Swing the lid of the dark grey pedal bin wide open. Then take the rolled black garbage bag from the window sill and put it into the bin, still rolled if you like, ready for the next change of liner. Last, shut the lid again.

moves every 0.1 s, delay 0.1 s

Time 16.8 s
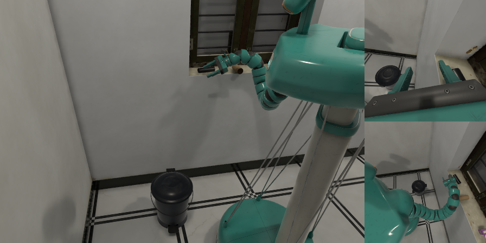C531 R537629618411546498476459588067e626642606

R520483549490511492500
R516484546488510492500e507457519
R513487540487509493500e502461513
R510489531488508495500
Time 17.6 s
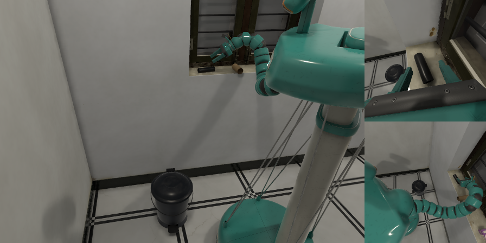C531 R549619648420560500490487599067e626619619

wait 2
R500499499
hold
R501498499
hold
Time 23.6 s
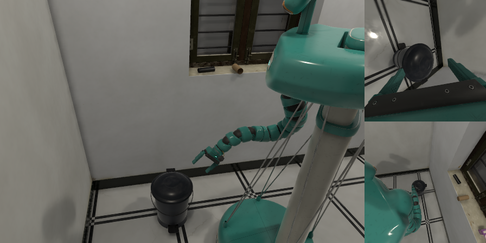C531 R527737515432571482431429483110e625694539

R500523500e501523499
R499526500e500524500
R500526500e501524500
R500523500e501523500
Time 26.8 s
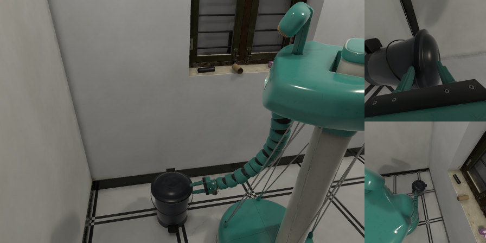C531 R516786521403524497476403500055e619733526

R501485501496501508500
R501485501495500508500
R501487501495500509500
R498487501495500509500
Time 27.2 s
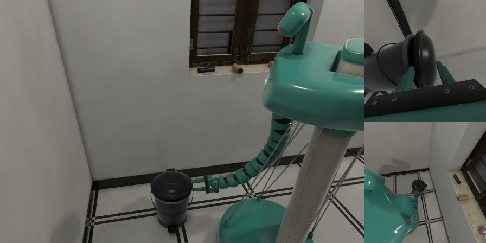C531 R517780521401513496487401506055e620733526

R495487502495501508500
R491487502494501505500
R488490502495501502500
R490493501497500500500
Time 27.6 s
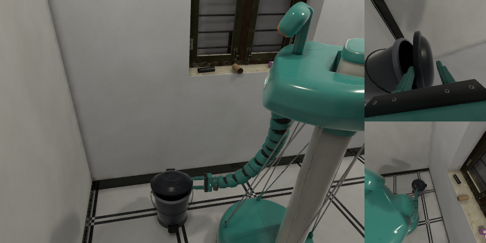C531 R514775522400504497496401514055e618734527

R495497501
hold
hold
R500493502496500500500
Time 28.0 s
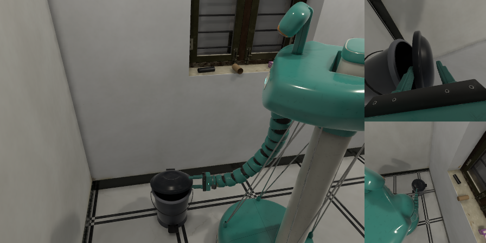C531 R512774523400504496496401516055e617733527

R499486506492501499500
R498479510488501497500
R498476513486501495500
R498474514485501495500
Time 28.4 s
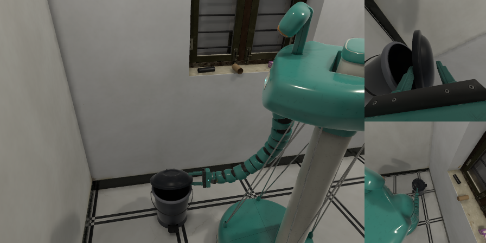C531 R512768526400507497493405529055e620732530

R498477515485502494500
R496478517485502494500
R497480518485502493500
R498482520486502493500
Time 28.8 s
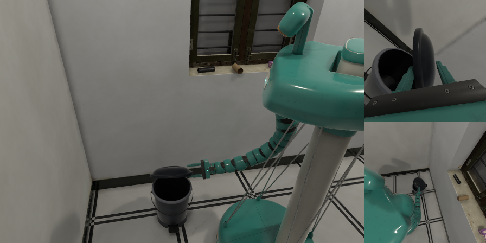C531 R511759532401515497485414550055e625727537

R497482520486503493500
R497484521486504493500
R497485521486504492500
R497487523486504492500
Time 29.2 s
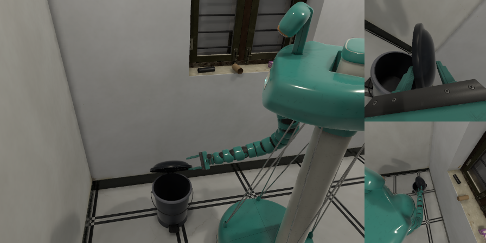C531 R510752541403525497479429567055e625721544

R497487523486504492500
R498490524487505492500
R498491524487506492500e494485519
R498492524487506492500e493485520
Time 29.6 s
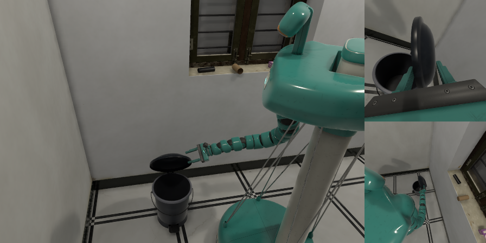C531 R509747551407536497476447581055e624715551

R499494524488506492500
R500496523488506492500
R501499520489506492500
R501499519490506493500
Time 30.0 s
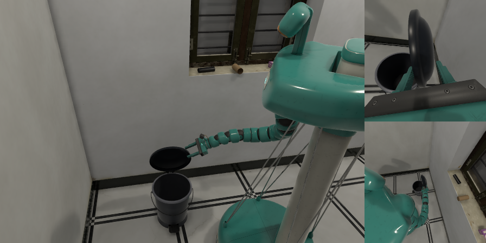C531 R508745561412547497478465591055e621709559

R501500518491506493500
R500500517492505494500
R500501515493505494500
R500501515493505494500
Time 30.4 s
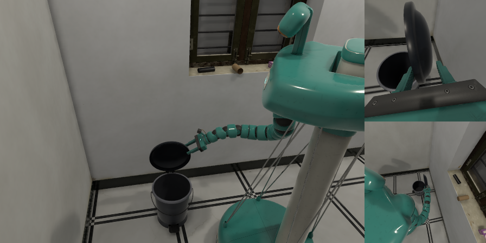C531 R508745568416554497483479596055e618707562

R499500515494505495500e492495508
R499499516494505495500
R499501516494504495500
R499501515495504496500
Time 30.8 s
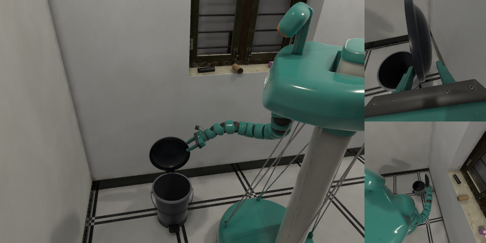C531 R508746575420560497489490599055e614705565

R500499513496503497500
R506494508498502498500
R513488503
R519483500
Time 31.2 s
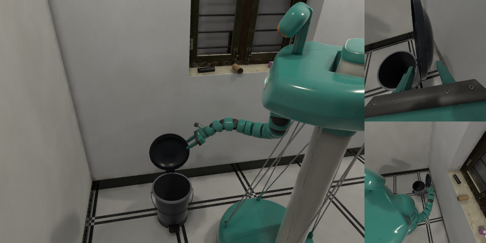C531 R510745580423563497492495600055e613704567

R521481500
R518484500
R513489499e513491504
R508495500
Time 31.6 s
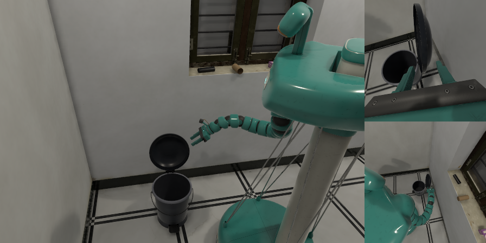C531 R517738580422563498493495600055e621701568

hold
hold
hold
R500498499
R500492499e499493500
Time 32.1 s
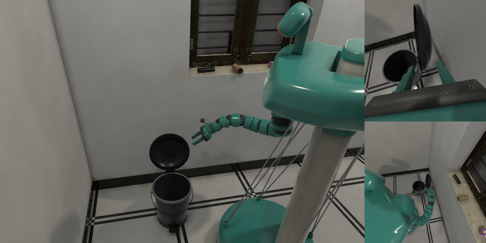C531 R519738580422563497492495600055e623699569

R500484499e500484500
R500477499e500478500
R500472499e500476501
R500473500e500477501
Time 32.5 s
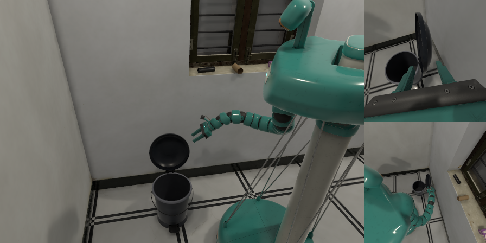C531 R519730580422563497492495600055e623693569

R500477500e500479500
R500478499e500479500
R500478498e500478500
R500477499e500478500
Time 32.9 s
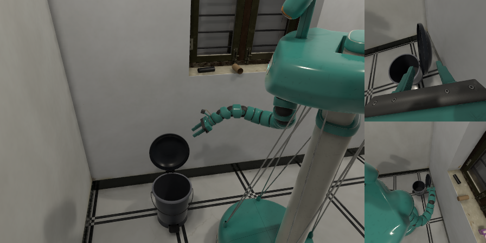C531 R519720580423563497492495600055e623684569

R500478499e500478500
R500482499e500480499
R500490499e500486499
Re500495499
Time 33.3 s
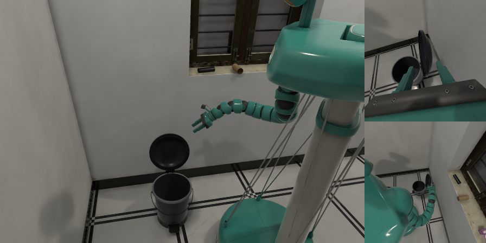C531 R519712580422563497492495600055e622675569

hold
hold
hold
R500497500
R498487501500499500500
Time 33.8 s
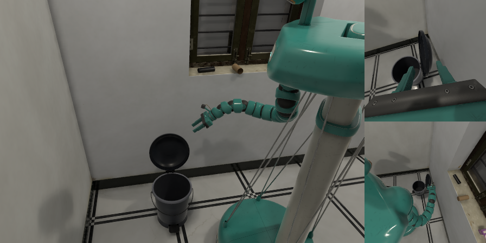C531 R519712580422563497492495600055e622674569

R494476503500497500503
R491462506500495500500
R489451508500494501500e486479522
R492446508501493501500e487476524
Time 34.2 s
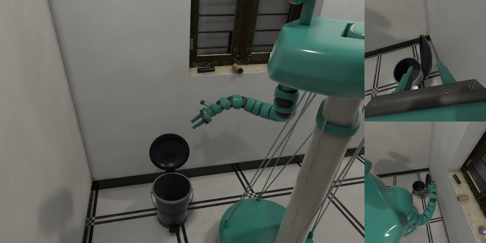C531 R517704582423563494489495599058e620670572

R494445508502493501500e488476523
R497444508502494501500e489475522
R499444507503494501503e490473523
R502444508503494501500
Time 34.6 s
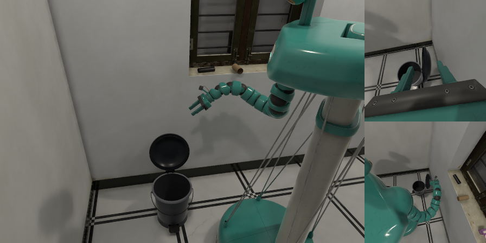C531 R514681585423562488480493598058e615660582

R503444510504496501500
R507446512504497501500
R509447514504498501503e496468524
R511448520504499500500e500466525
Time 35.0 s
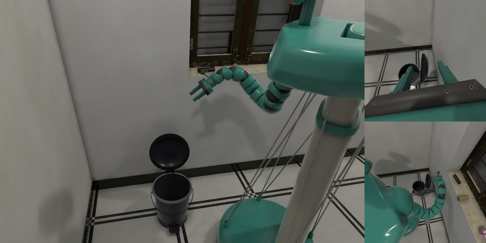C531 R516658589423562487474487596061e611648591

R514452524504500500500e501467526
R516455529504501500500
R518460533503503499500
R519464538502504499500
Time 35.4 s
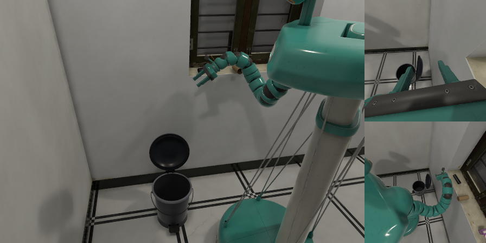C531 R522639600423563490473482595064e612635601

R521470541501505499500
R522476544500506499500
R523480547499506499500
R526485548499507498500e525471507
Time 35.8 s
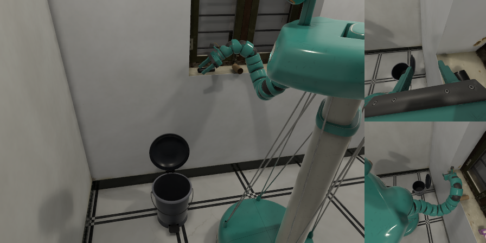C531 R530626617423564496479481596064e615624610

R527488547498507498500e523473504
R529487548499508498500
R529490544499507498500
R521495531499505498500
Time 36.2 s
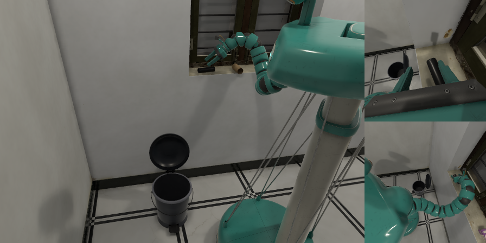C531 R541620637425566501488484598064e623614614

R514496521499504499500
R507498510
R503500502
hold
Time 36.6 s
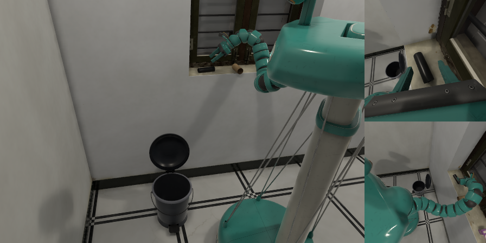C531 R547619647426567503492487599064e624612616

hold
hold
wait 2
R501498499
hold
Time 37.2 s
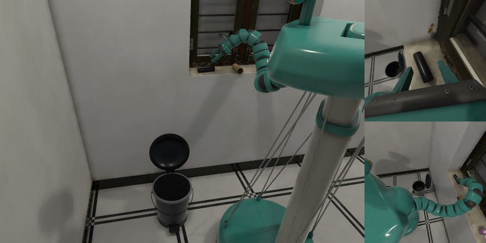C531 R547619647426567504493487599064e624612616

hold
hold
R498507498498500498500
R496515497495500497500
R495524497493500495500
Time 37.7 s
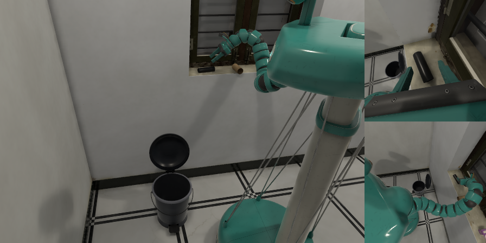C531 R547620647427568503492488599064e624612616

R495528497492500494497
R496527497494500496500
R497522498496500498500
R499517499499500499497
